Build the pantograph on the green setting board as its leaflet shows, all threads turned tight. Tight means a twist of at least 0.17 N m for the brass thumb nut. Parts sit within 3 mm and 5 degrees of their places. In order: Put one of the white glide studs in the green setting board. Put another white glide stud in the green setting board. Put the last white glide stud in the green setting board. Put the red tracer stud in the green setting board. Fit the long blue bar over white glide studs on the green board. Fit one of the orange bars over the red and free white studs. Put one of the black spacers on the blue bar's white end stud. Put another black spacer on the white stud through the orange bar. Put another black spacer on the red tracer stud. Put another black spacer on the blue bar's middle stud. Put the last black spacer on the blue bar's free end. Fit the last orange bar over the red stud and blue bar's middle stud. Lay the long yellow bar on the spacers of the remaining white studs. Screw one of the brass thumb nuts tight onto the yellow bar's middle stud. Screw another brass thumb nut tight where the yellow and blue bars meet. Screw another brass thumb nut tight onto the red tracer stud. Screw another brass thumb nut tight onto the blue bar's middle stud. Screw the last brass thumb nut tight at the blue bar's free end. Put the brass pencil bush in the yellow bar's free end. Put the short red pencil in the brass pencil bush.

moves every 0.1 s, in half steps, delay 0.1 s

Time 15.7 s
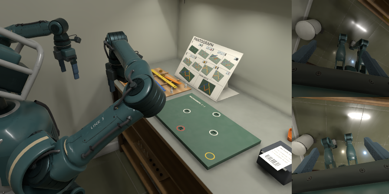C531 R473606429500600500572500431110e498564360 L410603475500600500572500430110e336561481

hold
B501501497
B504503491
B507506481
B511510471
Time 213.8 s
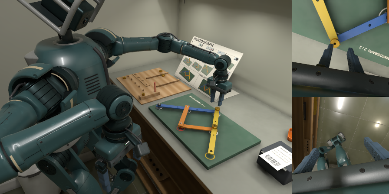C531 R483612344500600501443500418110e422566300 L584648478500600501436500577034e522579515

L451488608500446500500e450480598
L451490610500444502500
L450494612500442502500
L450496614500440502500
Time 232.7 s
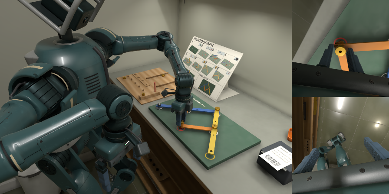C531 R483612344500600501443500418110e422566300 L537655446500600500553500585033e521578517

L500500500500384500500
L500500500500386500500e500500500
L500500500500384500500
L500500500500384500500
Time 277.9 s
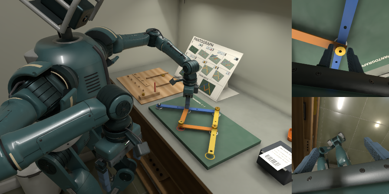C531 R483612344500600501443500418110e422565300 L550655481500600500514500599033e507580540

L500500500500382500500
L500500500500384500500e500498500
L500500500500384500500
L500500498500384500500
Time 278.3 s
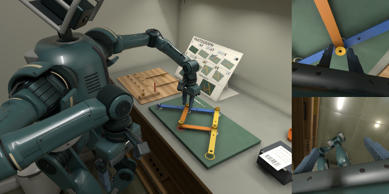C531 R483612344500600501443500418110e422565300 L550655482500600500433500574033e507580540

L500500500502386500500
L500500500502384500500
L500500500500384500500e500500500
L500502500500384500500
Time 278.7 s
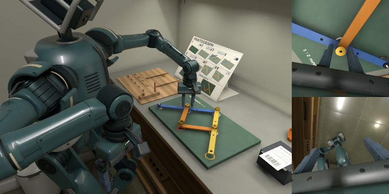C531 R483612344500600501443500418110e422565300 L551655481500600500400500495033e507581540

L500500500500382500500
L500500500500384500500
L500498500500384500500e500500500
L500500500500382500500
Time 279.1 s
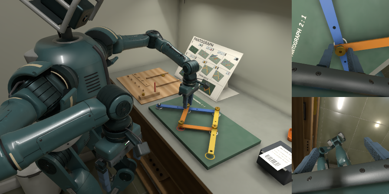C531 R483612344500600501443500418110e422565300 L551655481500600500440500420033e507582540

L500500500500384500500
L500502500500386500500
L500500500500386500500e497500504
L500500500500384500500
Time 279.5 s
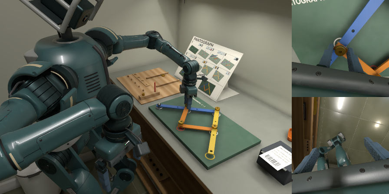C531 R483612344500600501443500418110e422565300 L551655481500600500523500403033e507583540

L500500500500382500500
L500500500500384500500
L500500500500384500500e500500500
L500500500500382498500
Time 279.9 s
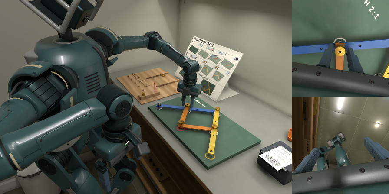C531 R483612344500600501443500418110e422565300 L551655481500600500590500456033e506584540

L500500500500394498466
L500500502500434500500
L500500500500476500500
hold
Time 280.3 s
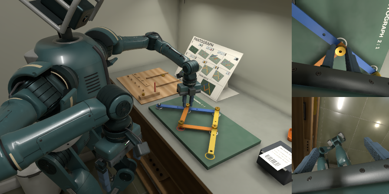C531 R483612344500600501443500418110e422565300 L550655481500600500596500527024e506585540

L500500500500510500500
L500500500500550500500
L500500500500592500500e500492502
L500500500500612500500
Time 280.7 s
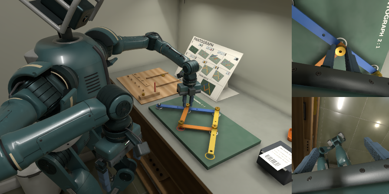C531 R483612344500600501443500418110e422565300 L550655481500600500599500514023e506585540

L500500500500616500500
L500500500500616500500e502494498
L500500500500616500500
L502500500500616500500
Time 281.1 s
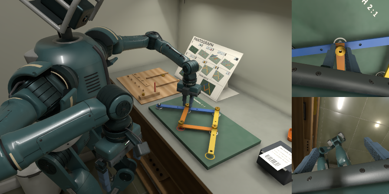C531 R483612344500600501443500418110e422565300 L550655481500600500574500433023e506583540

L502500500500618500500e502496498
L502500500500616500500
L500500500500614498500
L500500500500616498500e502492498
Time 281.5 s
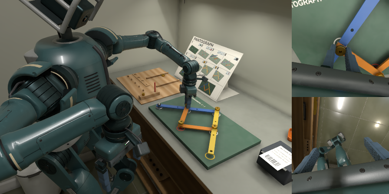C531 R483612344500600501443500418110e422565300 L550655481499600500496500400023e507582540

L502500500500616498500
L502500500502616500500
L502500500500618500500
L502500500500616498500e502494498
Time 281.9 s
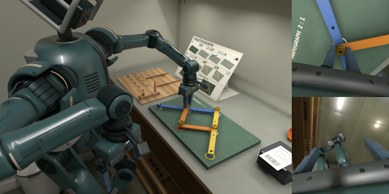C531 R483612344500600501443500418110e422565300 L550655481500600500421500439023e507582540

L502500500500616498500
L502500500500616498500
L502500500500616500500e500490502
L502500500500616498500
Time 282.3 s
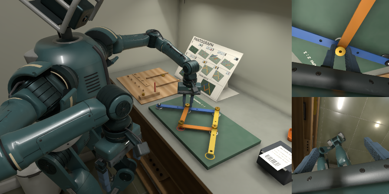C531 R483612344500600501443500418110e422565300 L550655481499600500406499533023e507580540

L502500500500616498500
L502500500498616500500
L502500500498616500500
L500500500500618498500e502492498
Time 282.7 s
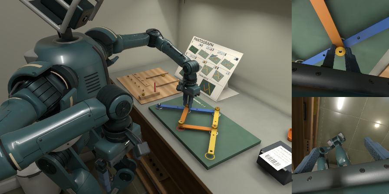C531 R483612344500600501443500418110e422565300 L550655481499600500455500589023e507580540

L500500500500616498500
L500500500500616500500
L502500500500610500500
L500500500500568500500
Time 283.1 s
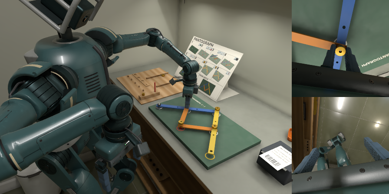C531 R483612344500600501443500418110e422565300 L550655481500600500540500591023e507579540

L500500500500524500500
hold
hold
L500500500500500500510
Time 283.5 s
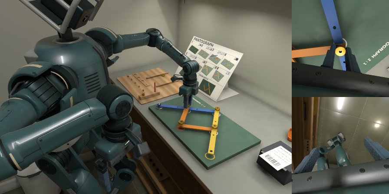C531 R483612344500600501443500418110e422565300 L550655481500600500566500575023e507579540

hold
hold
hold
L500500500500492500500
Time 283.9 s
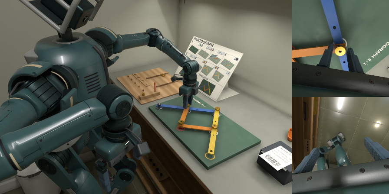C531 R483612344500600501443500418110e422565300 L550655481500600500566500575033e507579540

L500500500500454500500e500496500
L500500500500412500500
L500500500500394500500
L500500500500390500500e497500504
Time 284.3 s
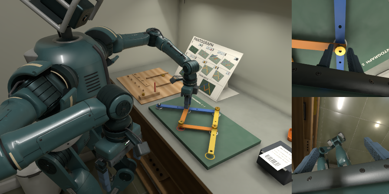C531 R483612344500600501443500418110e422564300 L551655481500600500537500593033e507579540

L500500500500388500500
L500500500500390500500
L500500500500390500500
L500500500500388500500e500500500
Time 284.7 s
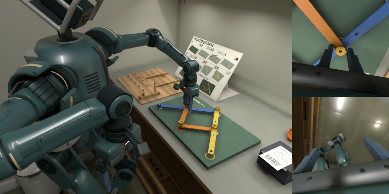C531 R483612344500600501443500418110e422565300 L551655481500600500456500590033e507580540

L500500500500392500500
L500500500500392500500
L500500500500388500500
L500500500500390500500e500502500
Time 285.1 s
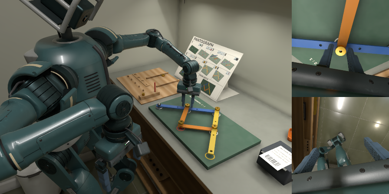C531 R483612344500600501443500418110e422565300 L551655481500600500401500516033e507581540

L500500500500392500500
L500500500500388500500
L500500500500388500500e500500500
L500500500500390500500
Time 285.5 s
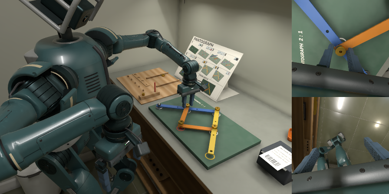C531 R483612344500600501443500418110e422565300 L550656481500600500422500438033e507582540

L500500498500390500500
L500500500500390502500
L500500500500390500500e500500500
L500500500500388500500
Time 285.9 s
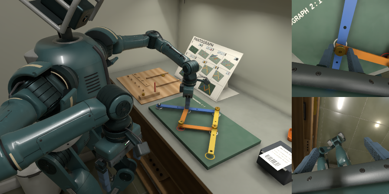C531 R483612344500600501443500418110e422565300 L551655481500600500483500402033e507583540

L500500500500390500500
L500500500500390500500
L500500500500390500500e500500500
L500500500500390500500
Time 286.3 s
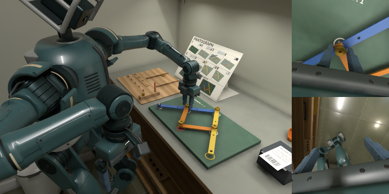C531 R483612344500600501443500418110e422565300 L551655481500600500562500422033e507583540

L500500500500390500500
L500500500500398500466
L500500500500436500500
L500500500500478498500
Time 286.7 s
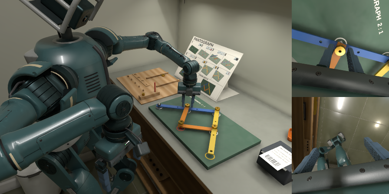C531 R483612344500600501443500418110e422565300 L551655481500600500600500491030e506584540

hold
L500500500500508500500
L500500500500546500500e502494498
L500500500500588500500
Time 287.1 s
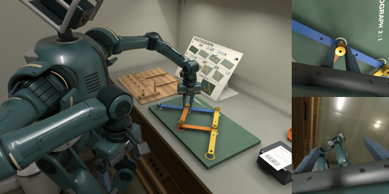C531 R483612344500600501443500418110e422565300 L550655481500600500600500499023e506584540

L502500500500606500500
L502500500500606500500e502490500
L500500500500606500500
L500500500500610500500
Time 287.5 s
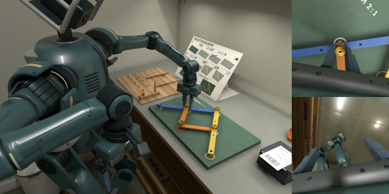C531 R483612344500600501443500418110e422565300 L550655481500600500574500433023e506583540

L502500500500610500500
L502500500500610500500
L502500500500608500500e502492498
L502500500500608498500
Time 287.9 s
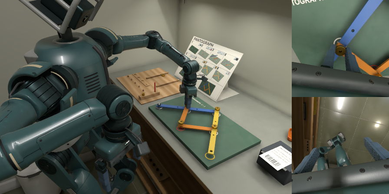C531 R483612344500600501443500418110e422565300 L550655481500600500500500400023e507583540

L500500500500610498500
L500500500500610498500
L502500500500610500500e502492498
L502500500500610500500
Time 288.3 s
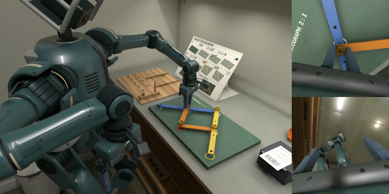C531 R483612344500600501443500418110e422565300 L550655481500600500427500432023e507582540

L502500500500608498500
L502500500500608498500
L502500500500608498500e502496498
L502500500500610498500
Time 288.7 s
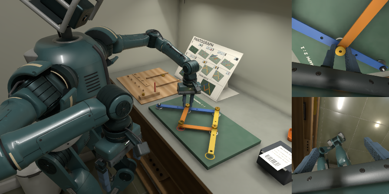C531 R483612344500600501443500418110e422565300 L550655481499600500400499507023e507581540

L502500500500610498500
L502500500500612498500e502492498
L502500500500612498500
L500500498500602500500
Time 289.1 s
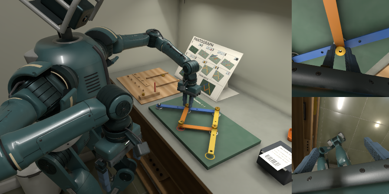C531 R483612344500600501443500418110e422565300 L551655482500600500438500578024e507580540

L498500500500564500500
hold
L500500500500506500500
hold
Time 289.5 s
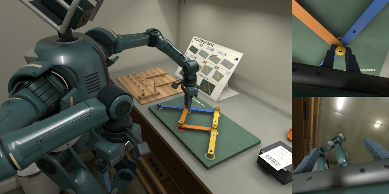C531 R483612344500600501443500418110e422565300 L551655481501600500481500598024e507580540

hold
L500500500500502500511
hold
hold
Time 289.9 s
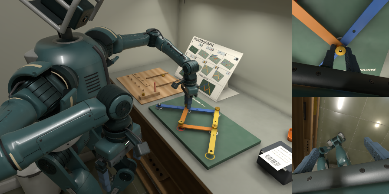C531 R483612344500600501443500418110e422565300 L551655481500600500482500598033e507580540

hold
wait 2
L500476500
L497452508500496500500
L489452543500480500500
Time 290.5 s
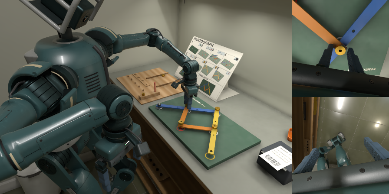C531 R483612344500600501443500418110e422565300 L551654481500600500483500598035e507579540

L481468582500462502500
L477480608498450502500
L476486618500444500500
L475492620500442500500
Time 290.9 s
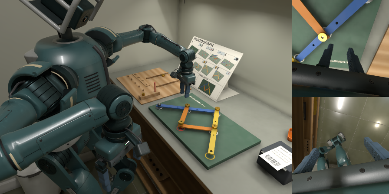C531 R483612344500600501443500418110e422565300 L547645497500600500458500591035e496576551

L475496620500442500500
L475498624500440502500
L475498624502438502500
L475500622502438502500
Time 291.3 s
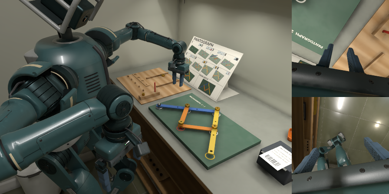C531 R483612344500600501443500418110e422565300 L542644524500600500423500563035e477575561

L475500620500440500500
L477504624500438500500
Re500500498 L477508624502438500500e456502509
L475512622502440500500
